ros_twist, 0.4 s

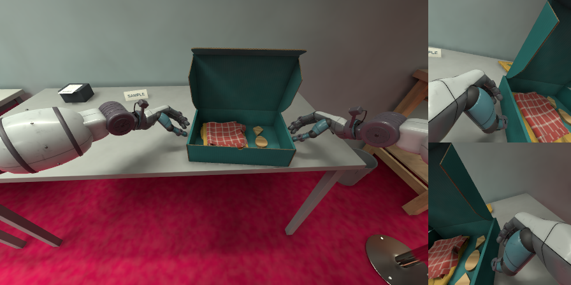R 737 -374 71, 21 71 -67, 96 -29 0, 42, tips 21 27 153, 30 89 154, 6 90 154. L 811 68 70, -3 -74 -67, -100 5 -1, 42, tips 22 -27 153, 30 -89 155, 6 -89 154. Base. Head -5 42. Camera 248 -7 490, 74 -7 -67, -9 -100 0

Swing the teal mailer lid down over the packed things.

right_twist: {linear: {x: 0.004, y: 0.020, z: -0.001}, angular: {x: 0.00, y: 0.00, z: 0.00}}
right_gripper: {position: 0.042}
right_thumb: {thumb_x: 0.000, thumb_y: 0.000, thumb_z: 0.000}
right_index: {index_x: 0.000, index_y: 0.000, index_z: 0.000}
right_middle: {middle_x: 0.000, middle_y: 0.000, middle_z: 0.000}
left_twist: {linear: {x: -0.004, y: -0.021, z: 0.000}, angular: {x: 0.00, y: 0.00, z: 0.00}}
left_gripper: {position: 0.042}
left_thumb: {thumb_x: 0.000, thumb_y: 0.000, thumb_z: 0.000}
left_index: {index_x: 0.000, index_y: 0.000, index_z: 0.000}
left_middle: {middle_x: 0.000, middle_y: 0.000, middle_z: 0.000}
cmd_vel: {linear: {x: 0.000, y: 0.000}, angular: {z: 0.000}}
head: {pan: 0.00, tilt: 0.00}
